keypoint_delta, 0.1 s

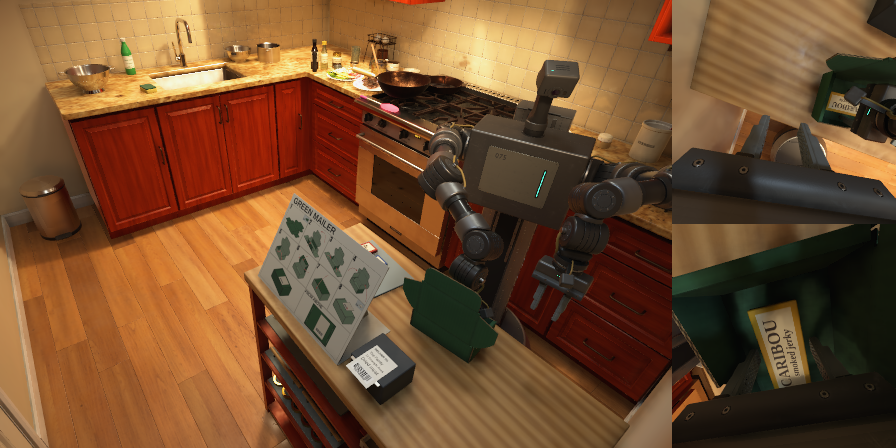R 355 908 779, 0 100 0, -70 0 -72, 68. L 522 727 679, -13 98 -13, -72 0 70, 40. Base. Camera 924, 2 58 81, 100 -3 0

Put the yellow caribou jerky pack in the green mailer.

R500497501496500496503500503 L500500500 B500500500
